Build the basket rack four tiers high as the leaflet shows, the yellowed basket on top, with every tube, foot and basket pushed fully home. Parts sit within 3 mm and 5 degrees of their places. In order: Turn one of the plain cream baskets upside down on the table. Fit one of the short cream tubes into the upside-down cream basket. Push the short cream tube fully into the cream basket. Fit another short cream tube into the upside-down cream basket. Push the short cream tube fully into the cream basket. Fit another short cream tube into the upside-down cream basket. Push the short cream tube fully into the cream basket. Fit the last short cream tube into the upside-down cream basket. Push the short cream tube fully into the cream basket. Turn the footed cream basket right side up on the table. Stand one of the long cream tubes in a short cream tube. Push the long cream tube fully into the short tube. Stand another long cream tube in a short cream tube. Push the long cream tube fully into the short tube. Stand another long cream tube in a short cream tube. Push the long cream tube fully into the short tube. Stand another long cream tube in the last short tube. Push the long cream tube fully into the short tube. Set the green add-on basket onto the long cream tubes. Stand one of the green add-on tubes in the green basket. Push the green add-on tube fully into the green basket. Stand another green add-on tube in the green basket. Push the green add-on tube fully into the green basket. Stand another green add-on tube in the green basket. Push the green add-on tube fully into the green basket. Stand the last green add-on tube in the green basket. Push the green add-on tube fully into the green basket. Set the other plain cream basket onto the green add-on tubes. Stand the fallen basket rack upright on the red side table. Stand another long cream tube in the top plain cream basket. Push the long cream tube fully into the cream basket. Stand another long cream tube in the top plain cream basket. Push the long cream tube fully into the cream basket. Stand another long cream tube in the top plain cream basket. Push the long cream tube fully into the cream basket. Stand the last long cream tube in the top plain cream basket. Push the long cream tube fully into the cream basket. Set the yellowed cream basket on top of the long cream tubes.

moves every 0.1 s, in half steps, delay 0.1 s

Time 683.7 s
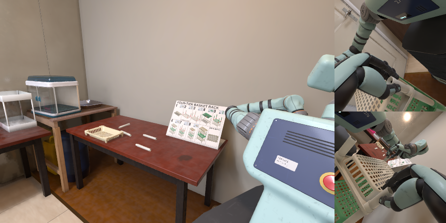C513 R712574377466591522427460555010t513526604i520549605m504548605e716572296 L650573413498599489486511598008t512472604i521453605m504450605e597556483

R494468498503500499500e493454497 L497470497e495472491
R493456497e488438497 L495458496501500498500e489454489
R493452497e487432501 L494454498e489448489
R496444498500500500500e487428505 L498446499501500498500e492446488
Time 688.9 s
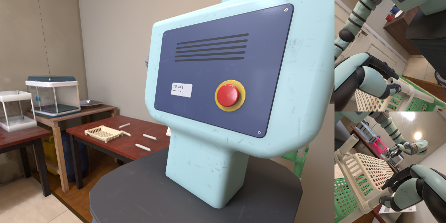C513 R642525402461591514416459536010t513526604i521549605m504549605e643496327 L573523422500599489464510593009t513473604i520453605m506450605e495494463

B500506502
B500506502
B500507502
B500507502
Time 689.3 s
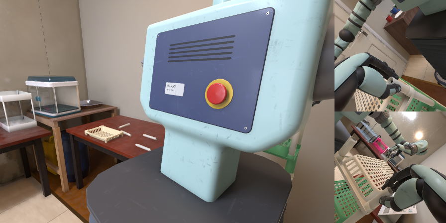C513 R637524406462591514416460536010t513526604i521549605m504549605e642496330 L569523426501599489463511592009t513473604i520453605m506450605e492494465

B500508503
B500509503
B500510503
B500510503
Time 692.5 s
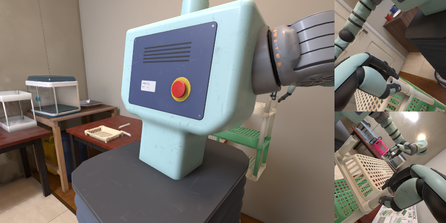C513 R619524427461591512414459531010t513526604i521549605m505548605e627496352 L550523444501599489458511590008t513472604i521453605m503450605e471494479

Li497508497m501512495 B500503501
B500504501
B500504501
B500504501
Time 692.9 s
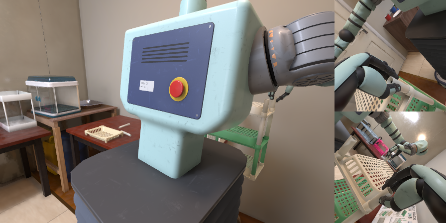C513 R618524429461591512414459531010t513526604i521549605m505548605e625496354 L548523446501599489458511590008t513472604i520452605m504450606e469494481

B500504502
B500504502
Li498510496m500513493 B500505501
B500505501
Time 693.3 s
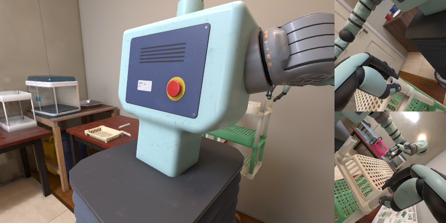C513 R616524431461591512414459531010t513526604i521549605m505548605e624496355 L546523447501599489458511590008t513472604i520452605m504450606e467494481

B500505502
B500505502
B500505502
Rm500490495 B500505502
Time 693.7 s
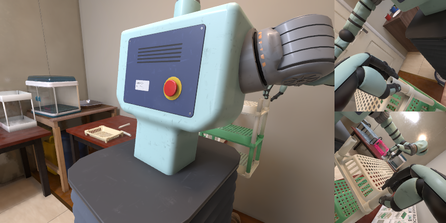C513 R614524433461591511414459530010t513526604i521549605m505548605e622496357 L544523449502599489457511590008t513472604i520452605m504450605e465494483

B500505502
B501506502
B501506502
B500505501
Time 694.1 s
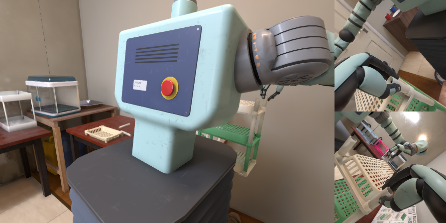C513 R612524435461591511414459530010t513526604i521549605m506548605e621496360 L542523451502599489457511590008t513472604i520452605m504450605e463494484

B500505501
B500505502
B500505502
B500505502
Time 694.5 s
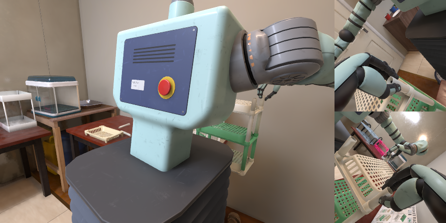C513 R610524437461591511413459529010t513526604i521549605m506548605e619496362 L540523453502599489456511589008t513472604i520452605m504450605e460494486

B500505502
B500505501
B500505501
B500504502
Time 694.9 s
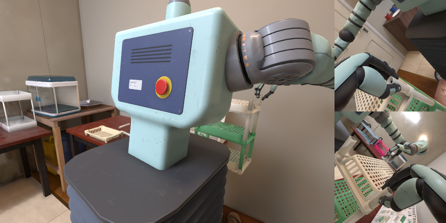C513 R608524440461591511413459529010t513526604i521549605m506548605e617496364 L538523454502599489456511589008t513472604i520452605m504450605e458494487

Lt502478491 B500504501
B500504501
B500503501
B500503501
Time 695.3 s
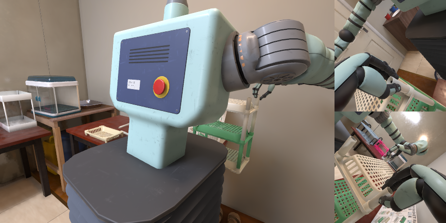C513 R606524441461591511413459528010t513526604i521549605m506548605e616496366 L536523456502599489456511589008t513472604i520452605m504450605e456494488

B500503501
B500503501
hold
B500502501
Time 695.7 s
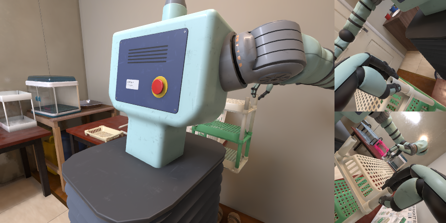C513 R605524442461591510413459528010t513526604i521549605m506548605e615496367 L535523457502599489455511589008t513472604i520452605m504450605e455494489

Rt503521492m499491495
B500501500
hold
hold
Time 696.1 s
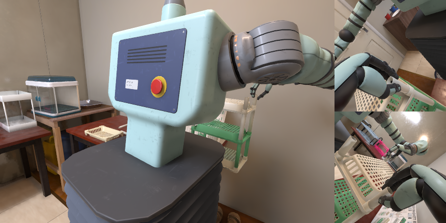C513 R605524443461591510413459528010t514526604i521549605m506548605e615496368 L534523457502599489455511589008t513472604i520452605m504450605e454494489

B500502501
B500511504
B501523508
B501529509
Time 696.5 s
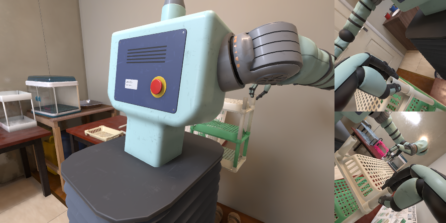C513 R603525445460591511413459527010t514526604i521549605m506548605e613496370 L532523458501599490454510588008t513472604i520452605m504450605e452494490

B500523507
hold
B500502501
B500501501
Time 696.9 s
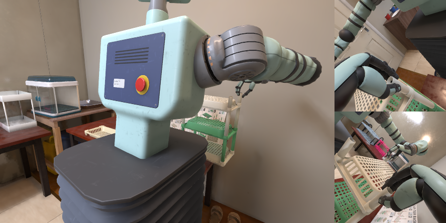C513 R593524454461592509412460526010t514526604i521549605m506548605e606496378 L522523467503599489453511588008t513472604i520452605m504450605e443494496

B500502501
B500503501
B500505502
B500506502
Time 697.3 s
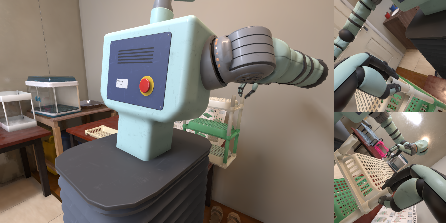C513 R594525454460591509412459525010t514526604i521549605m506548605e605496379 L523523466502599489453510587008t513472604i520452605m504450605e442494496

B500507502
B501507502
B501507502
B500508503
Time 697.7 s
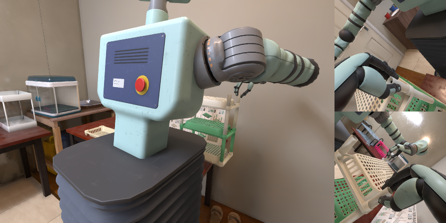C513 R590524457460591509412459525010t514526604i521549605m506548605e603496382 L520523469502599489452511587008t513472604i520453605m504450605e439494498

B500510503
B500510503
B500510503
B500510504
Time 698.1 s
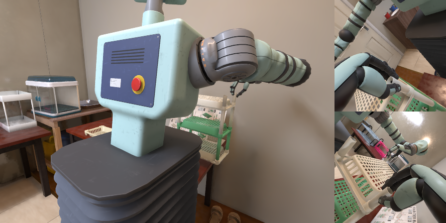C513 R586524461460591509412460524010t514526604i521549605m506548605e600496386 L515523472502599489451511587008t513472604i520452605m504450605e435494500

B500510504
B500511503
B500511503
B500510504
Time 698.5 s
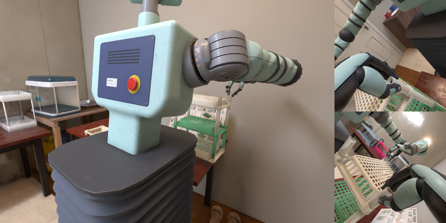C513 R582524465460591508412459523010t514526604i521549605m506548605e596496390 L511523475502599489450511586008t513472604i520452605m504450605e430494503

B501510504
B501510503
B500509503
B500509503
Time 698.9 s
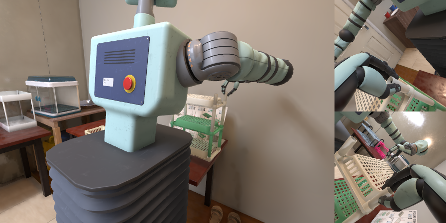C513 R577524469460591508411459522010t514526604i521549605m506548605e593496394 L506523479503599489449511586008t513472604i520452605m504450605e425494505

B500509503
B500508502
B500506502
B500506502
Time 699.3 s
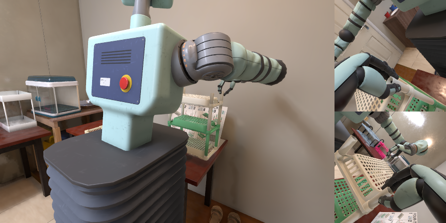C513 R574524472460591507411460521010t514526604i521549605m506548605e590496398 L503523481503599489449511585008t513472604i520452605m504450605e421494507

Lt501478491i498510496 B500505502
B500504501
B500503501
B500502501
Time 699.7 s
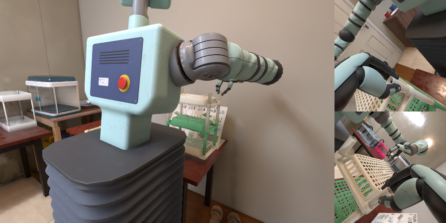C513 R572524474460591507411459521010t514526604i521549605m506548605e588496400 L501523483503599489448511585008t512472604i521453605m504450605e418494508

hold
B500501500
hold
hold
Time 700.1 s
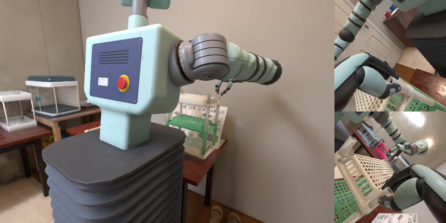C513 R571524474460591507411459521010t514526604i521549605m506548605e587496400 L500523483503599489448511585008t512472604i521453605m504450605e418494509

B500501500
hold
B500502501
B500502501
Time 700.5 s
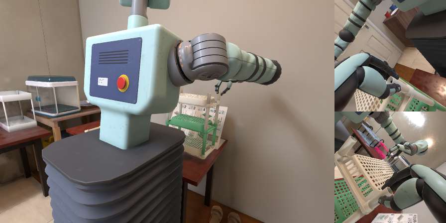C513 R571524475460591507411459521010t514526604i521549605m506548605e587496401 L500523483503599489448511585008t512472604i521453605m504450605e417494509

B500502501
B500503501
B500504501
B500503501
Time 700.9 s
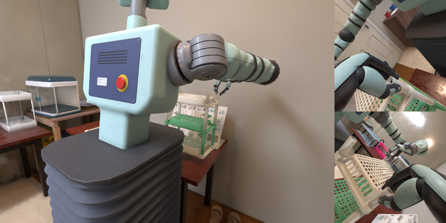C513 R570524476460591507411459521010t514526604i521549605m506548605e586496402 L499523484503599489448511585008t512472604i521453605m504450605e416494509

B501503501
B501504501
B500505502
B500504502
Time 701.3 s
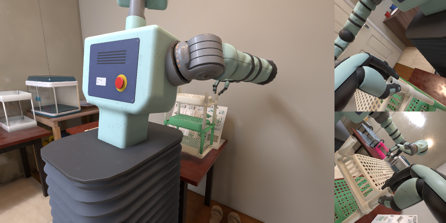C513 R568525477460591507411459520010t514526604i521549605m506548605e585496403 L497523485503599489448511584008t512472604i521453605m504450605e415494510

B500504501
B500505501
Li497510495 B500505502
B500505502
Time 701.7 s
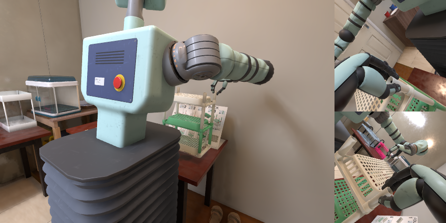C513 R566524479460591507411459520010t514526604i521549605m506548605e583496405 L495523487503599489447511584008t512472604i521453605m504450605e412494511

B500505502
B500505502
B500505502
B500506501
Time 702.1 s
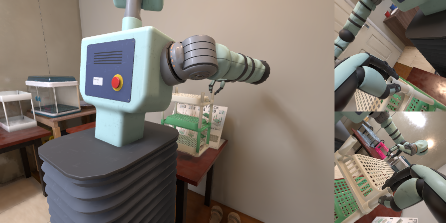C513 R564524481460591506411459519010t514526604i521549605m506548605e581496407 L492523488503599489447511584008t512472604i521453605m504450605e410494512

B500506501
B500505502
B500505502
B500505502
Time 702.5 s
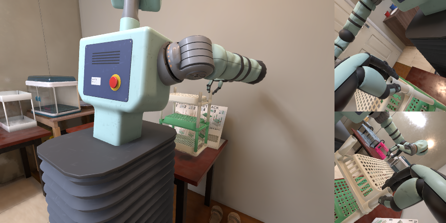C513 R561524483460591506411459519010t514526604i521549605m506548605e579496409 L489523490503599489446511584008t512472604i521453605m504450605e406494514

B500505502
B500505502
B500505501
B500505501
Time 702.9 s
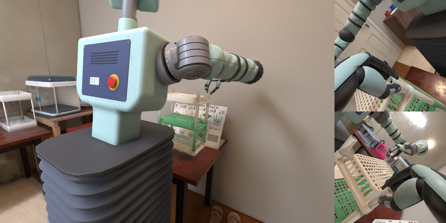C513 R559524485460591506410459518010t514526604i521549605m506548605e577496411 L487523491503599489446511583008t512472604i521453605m504450605e405494514

B501505502
B501505502
B500504501
B500504501
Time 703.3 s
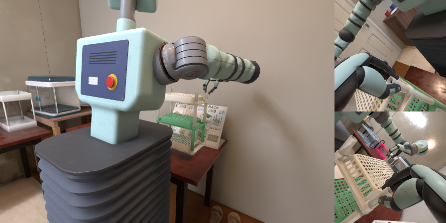C513 R557524487460591506410459518010t514526604i521549605m506548605e575496413 L485523493503599489445511583008t512472604i521453605m504450605e402494516

B500504501
B500503501
B500503501
B500503501
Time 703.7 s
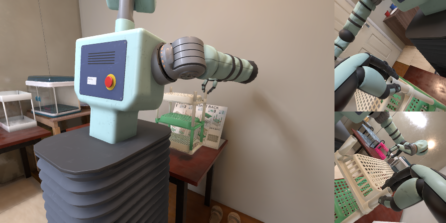C513 R555524488460591506410459518010t514526604i521549605m506548605e574496414 L484523494503599489445511583008t512472604i521453605m504450605e401494516

B500502501
B500502501
B500502501
B500502501
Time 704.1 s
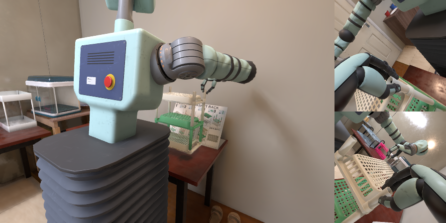C513 R554524489460591506410459517010t514526604i521549605m506548605e573496415 L483523495503599489445511583008t512472604i521453605m504450605e399494517

hold
hold
hold
B500501500
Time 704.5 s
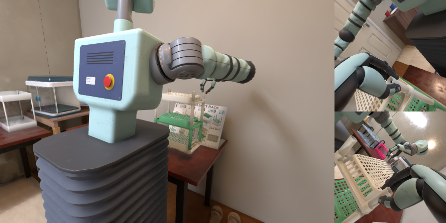C513 R553524489460591505410460517010t514526604i521549605m506548605e573496416 L482523495503599489445511583008t512472604i521453605m504450605e399494517

B500504501
Lt503477491i497510496m500513493 B500505501
hold
hold
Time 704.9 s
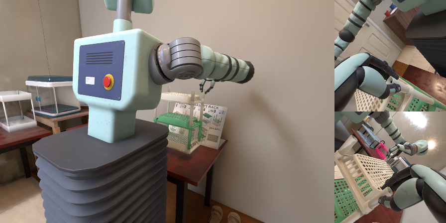C513 R552524490460591505410459517010t514526604i521549605m506548605e571496417 L481523496503599489445511583008t512472604i520453605m504450605e397494518

hold
hold
hold
hold
